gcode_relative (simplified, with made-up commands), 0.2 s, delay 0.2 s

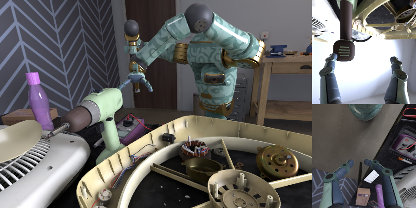R 320 -232 226, 0 0 -100, 50 87 0, 16, tips 0 -22 96, 0 5 96. L 506 46 198, 61 71 -37, -76 65 0, 83, tips 0 50 96, 0 -49 97. Camera 787 506 323, -59 -75 -31, -77 63 -5

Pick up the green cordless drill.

T1 G91 G1 X0.0 Y0.0 Z0.0 A0.0 B0.0 C0.0 S9.9
T1 M100 (thumb) 0.0 2.2 -0.1
T2 G91 G1 X18.5 Y-3.2 Z-23.5 A1.2 B-1.1 C-3.4 S83.2
